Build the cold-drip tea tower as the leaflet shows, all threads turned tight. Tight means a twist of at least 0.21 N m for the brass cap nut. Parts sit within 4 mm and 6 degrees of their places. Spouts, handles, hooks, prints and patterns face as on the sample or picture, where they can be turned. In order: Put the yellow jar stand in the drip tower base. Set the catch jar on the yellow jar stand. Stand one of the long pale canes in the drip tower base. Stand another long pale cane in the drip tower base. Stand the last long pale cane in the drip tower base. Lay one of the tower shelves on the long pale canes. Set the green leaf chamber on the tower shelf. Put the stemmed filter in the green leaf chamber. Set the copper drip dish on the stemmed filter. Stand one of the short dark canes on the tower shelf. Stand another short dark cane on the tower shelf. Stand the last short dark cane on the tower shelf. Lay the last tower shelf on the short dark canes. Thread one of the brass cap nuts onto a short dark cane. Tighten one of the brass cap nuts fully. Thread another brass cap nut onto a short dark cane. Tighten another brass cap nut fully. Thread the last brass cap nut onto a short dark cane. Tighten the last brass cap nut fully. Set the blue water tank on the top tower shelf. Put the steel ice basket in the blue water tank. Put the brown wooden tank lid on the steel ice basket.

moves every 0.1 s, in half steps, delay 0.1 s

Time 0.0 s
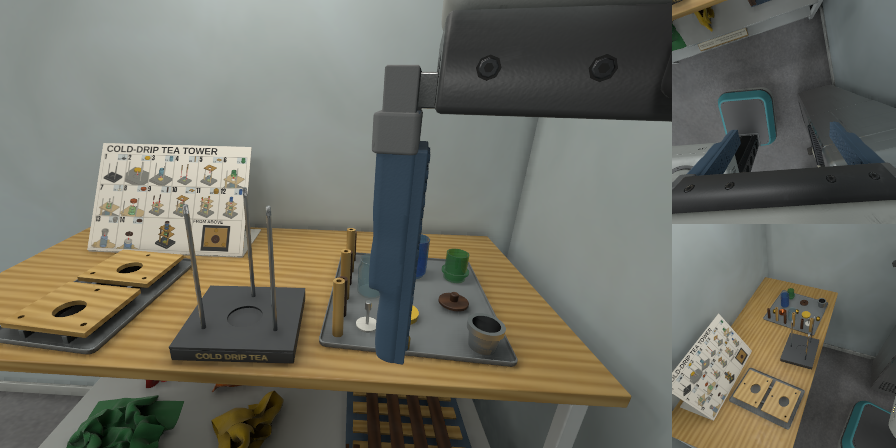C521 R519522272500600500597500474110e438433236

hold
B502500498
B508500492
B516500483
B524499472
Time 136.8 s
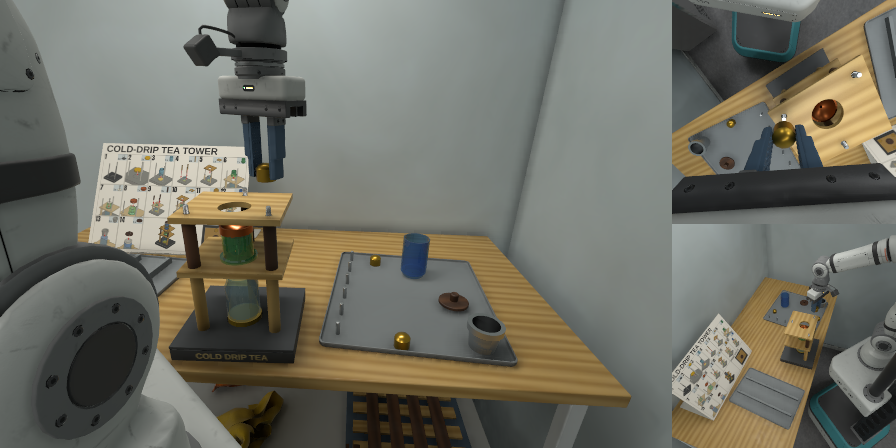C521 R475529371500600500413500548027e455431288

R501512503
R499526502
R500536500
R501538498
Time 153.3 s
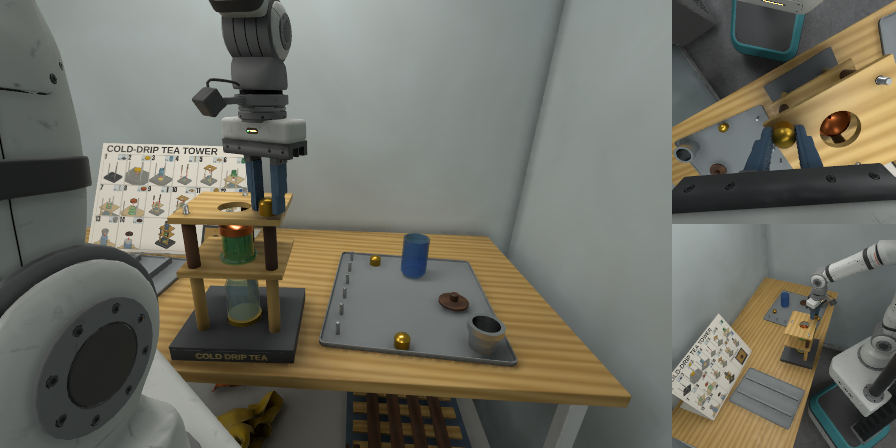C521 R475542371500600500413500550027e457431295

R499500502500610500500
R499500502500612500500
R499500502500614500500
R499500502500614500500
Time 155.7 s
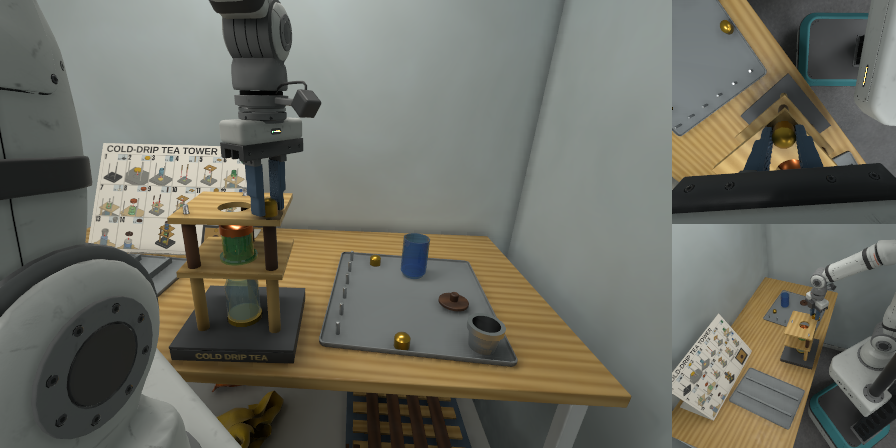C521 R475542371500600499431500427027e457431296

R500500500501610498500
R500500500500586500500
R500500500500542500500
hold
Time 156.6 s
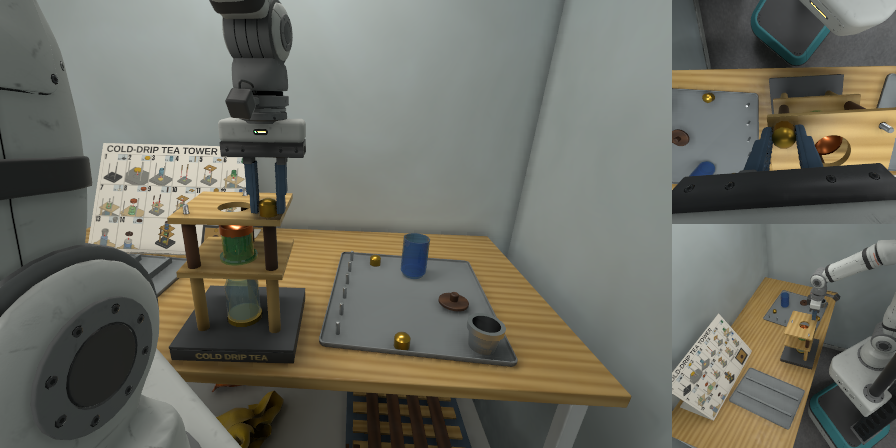C521 R475542371500600500400500500034e457431296

R501500498500492500500
R501500498500454500500
R500500500500412500500
R500500500500394500500
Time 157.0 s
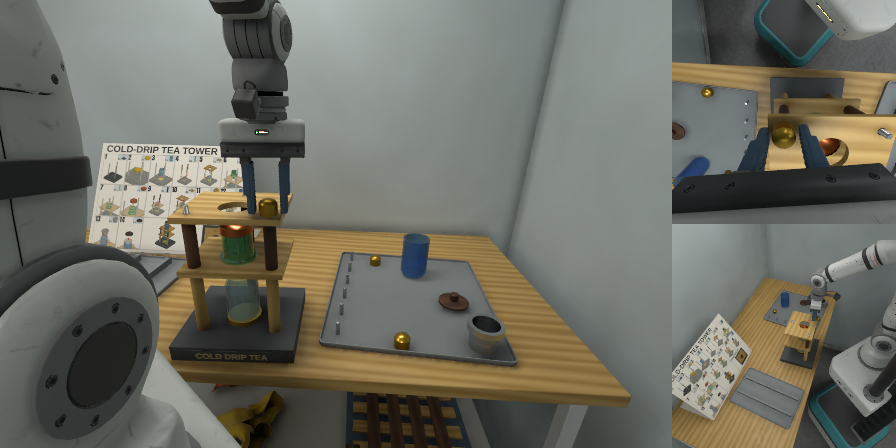C521 R475542371500600499401500485036e457431296

R500500500500390500500
R499498497500388500500
R498498499500388500500
R500500500500390500500
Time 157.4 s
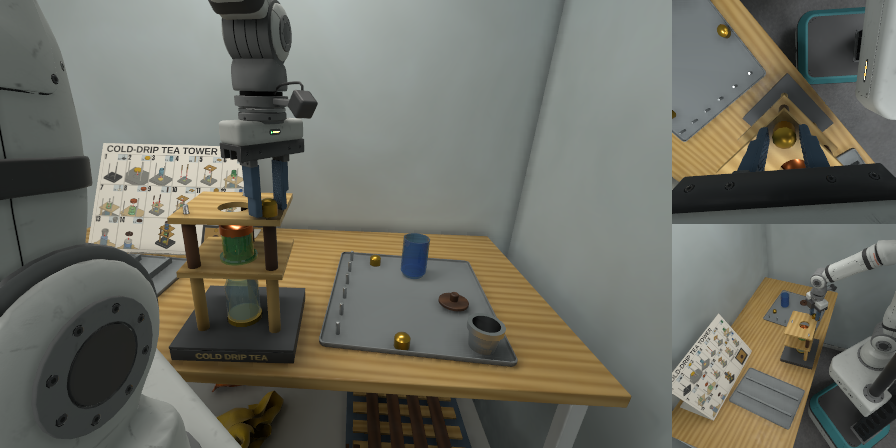C521 R475542371500600500443500418036e457431296

R502500501500390500500
R503500499500388500500
R501500498500388500500
R500500500498390499500
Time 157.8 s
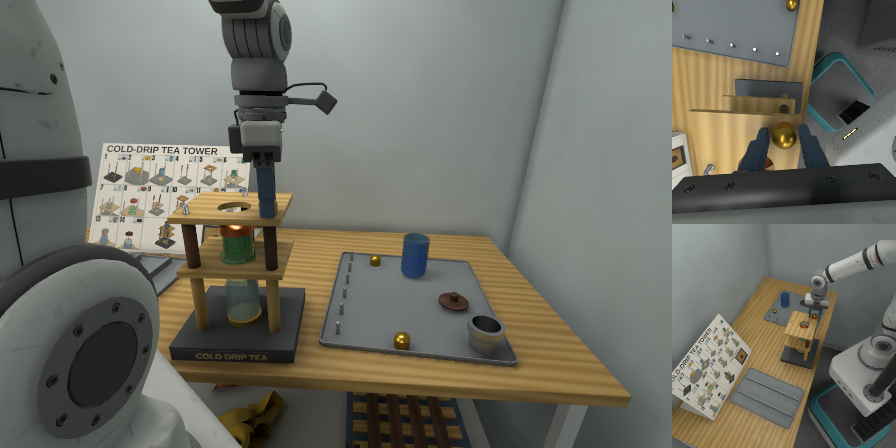C521 R475542371500600500532500405036e457431295

R500500500498390499500
R500500500500388500500
R500500500500388500500
R500500500500388500500
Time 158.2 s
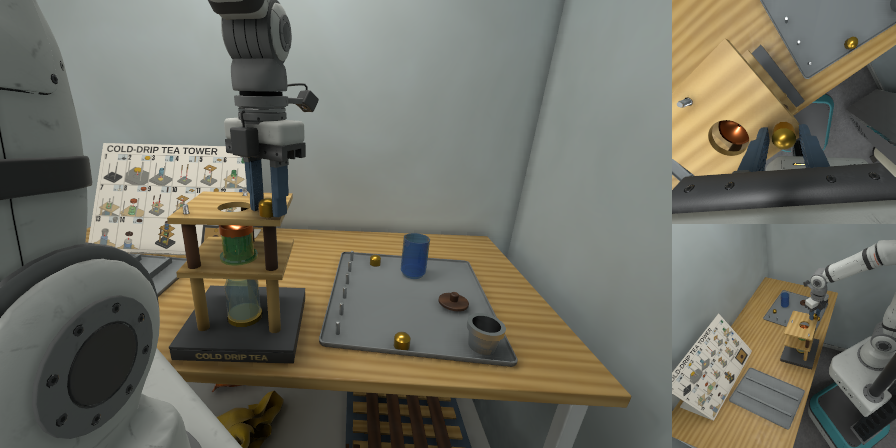C521 R475542371500600500587500451036e457431295

R500500500500388500500
R502498501500390500500
R502498501498390499500
R499500502498390499500
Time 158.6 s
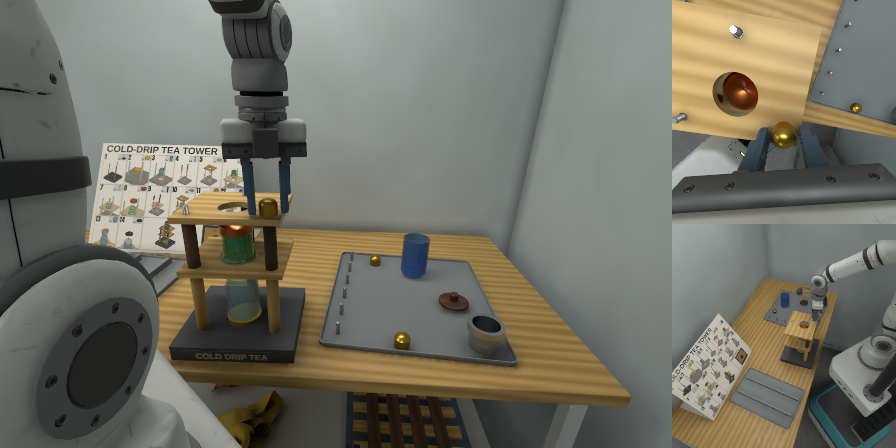C521 R475542371500600500591500541036e457431296

R499500502500388500500
R500500500500388500500
R501500498500390500500
R498500499500390500500
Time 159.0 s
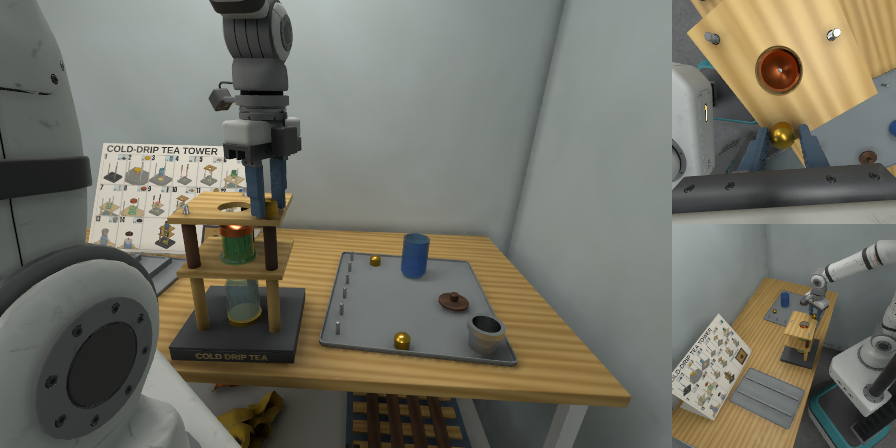C521 R475542371500600500541500591036e457431296

R500500500500388500500
R500500500500388500500
R500500500500388500500
R498498499500390500500
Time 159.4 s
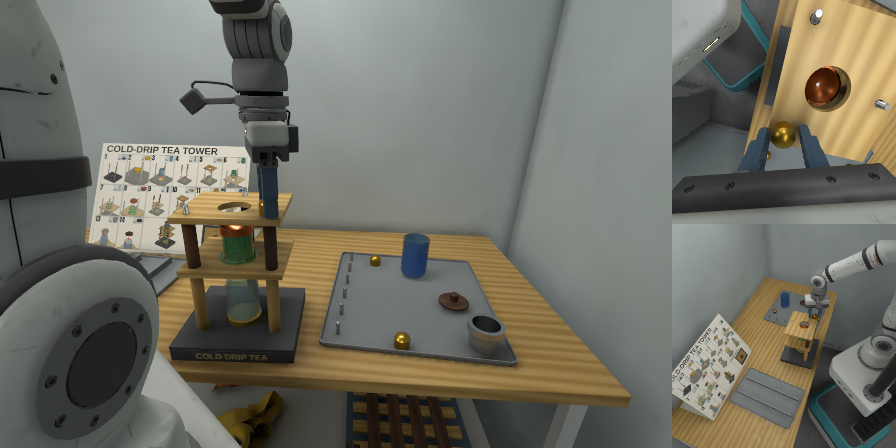C521 R475542371500600500460500592036e457431296

R498498499500398500500
R500500500500434500500
hold
hold
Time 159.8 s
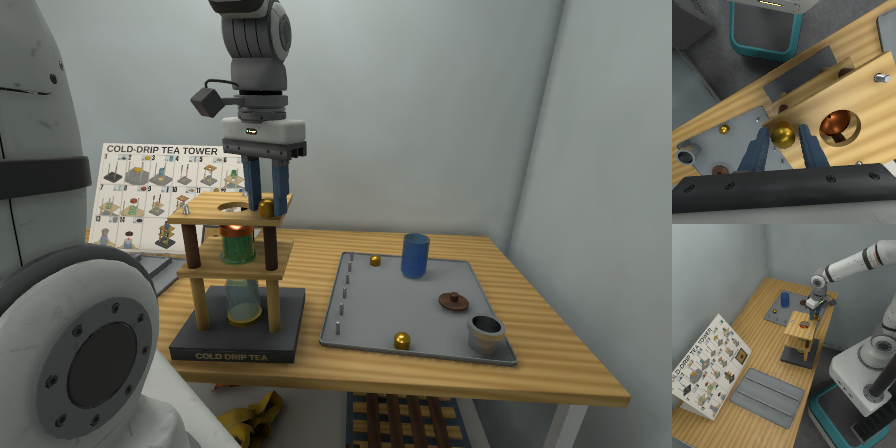C521 R475542371500600500411500545036e457431296

hold
R500500500500500500464
hold
hold
hold
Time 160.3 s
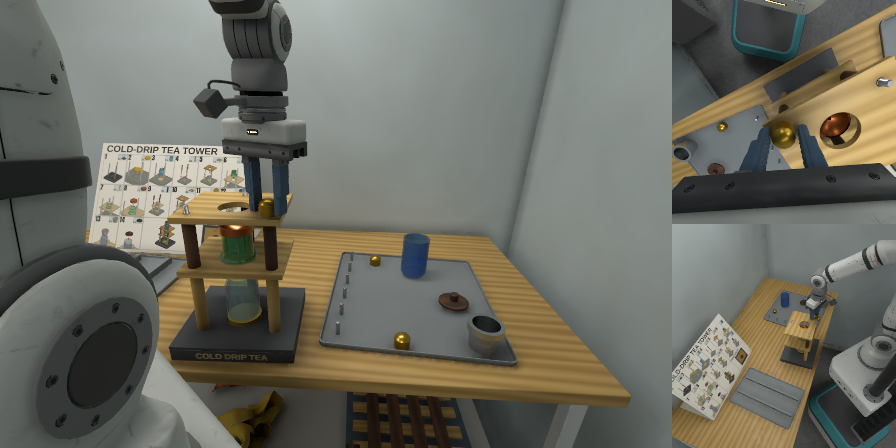C521 R475542371500600500410500543029e457431296

hold
hold
R500500500500526500500
R500500500500570500500
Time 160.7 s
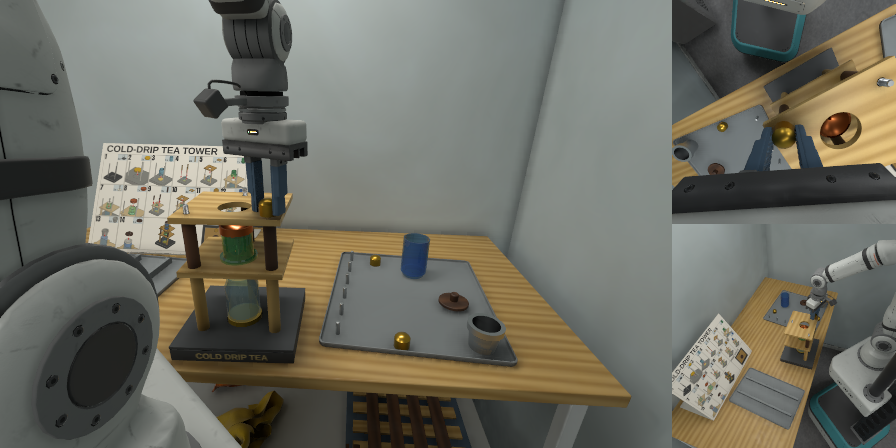C521 R475542371500600500413500550027e457431296

R500500500500600500500
R500500500500608500500
R500500500500610500500
R500500500500612500500
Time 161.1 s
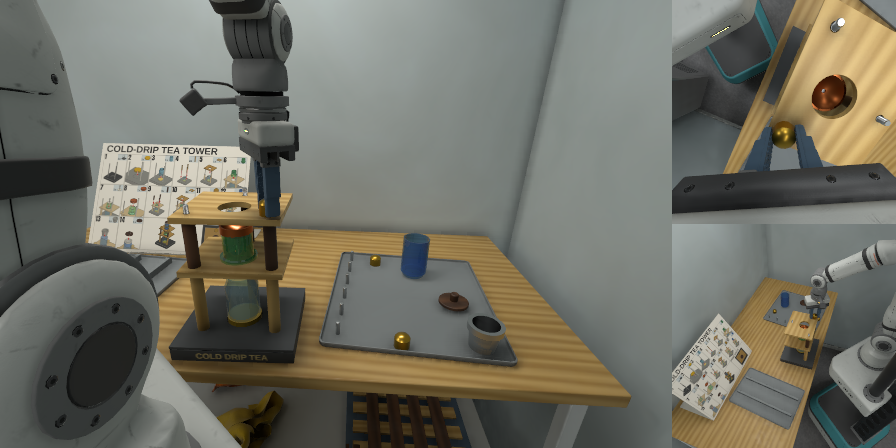C521 R475542371500600500463500593027e457431296

R499500502500612500500
R499500502500612500500
R499500502500612500500
R499500502500610500500
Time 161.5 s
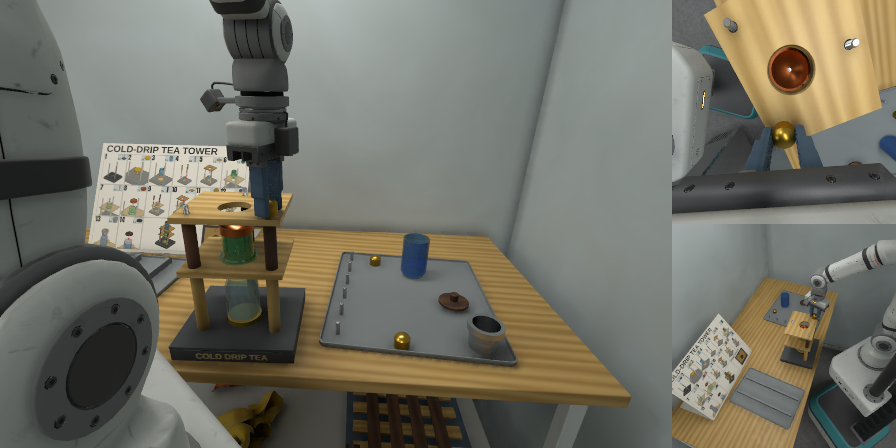C521 R475542371500600499545500589027e457431296

R499500502500610500500
R499500502501612498500
R499500502501612498500
R499500502500612500500
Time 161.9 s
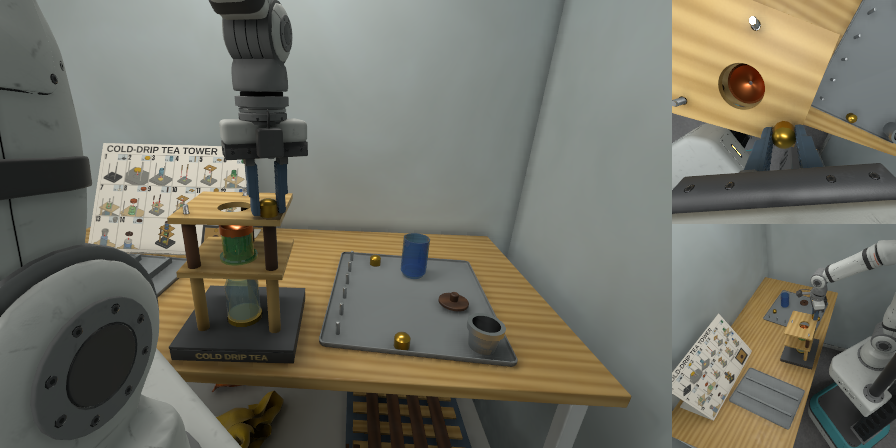C521 R475542371500600499596500527026e457431296

R499500502502612501500
R499500502501610498500
R499500502500610500500
R500500500500612500500
